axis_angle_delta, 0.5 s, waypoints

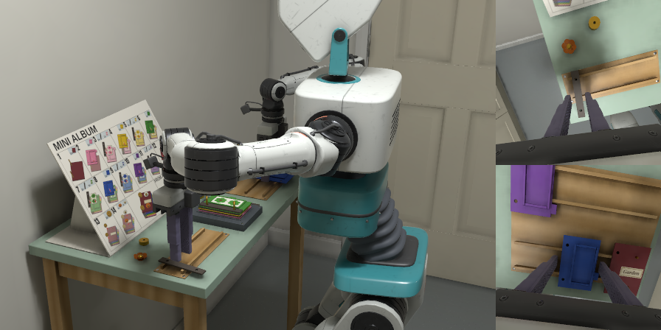R 316 -306 14, 0 0 -100, -8 -100 0, 90. L 351 282 39, 0 0 -100, -19 -98 0, 30. Base. Camera -188 1409 728, 30 -88 -36, -95 -32 0

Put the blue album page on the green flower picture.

right position: 0.1 0.0 -0.5; rotation: 0.14 -0.99 0.02 0.2; gripper: 7.4
left position: 0.0 0.0 0.0
base: 0.0 0.0 0.0
